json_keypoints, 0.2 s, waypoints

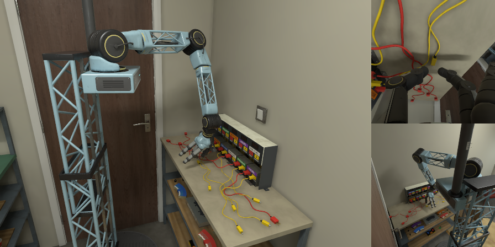R 523 188 64, -14 35 -93, -93 -37 0, 22, tips 0 -23 176, 30 125 157, 0 22 178, -30 125 157. Base. Camera 285 -1076 737, 11 94 -34, 99 -11 2
{"arm": {"points": [540.0, 146.9, 175.7, 542.8, 196.3, 64.3, 504.0, 180.7, 64.3], "thumb": [0.0, -23.4, 175.9], "index": [30.3, 125.2, 156.5], "middle": [0.0, 21.7, 177.8], "ring": [-30.3, 125.1, 156.5]}, "base": [0.0, 0.0, 0.000]}

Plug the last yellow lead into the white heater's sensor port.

{"arm": {"points": [538.2, 147.9, 164.5, 540.8, 197.2, 53.2, 502.3, 181.8, 53.2], "thumb": [0.0, -23.3, 176.0], "index": [30.3, 125.5, 156.2], "middle": [0.0, 21.4, 177.8], "ring": [-30.3, 125.1, 156.6]}}
